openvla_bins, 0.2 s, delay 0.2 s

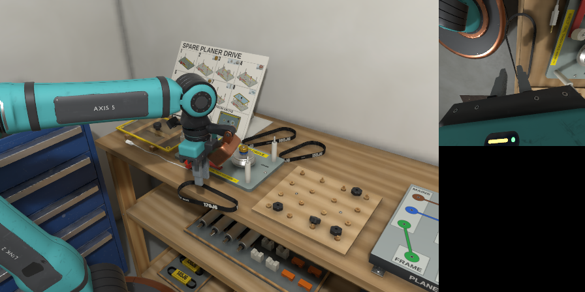R -44 79 881, 5 86 51, 44 -48 76, 22. Camera 612, -5 -86 -51

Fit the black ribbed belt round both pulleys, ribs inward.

129 147 139 127 127 127 51
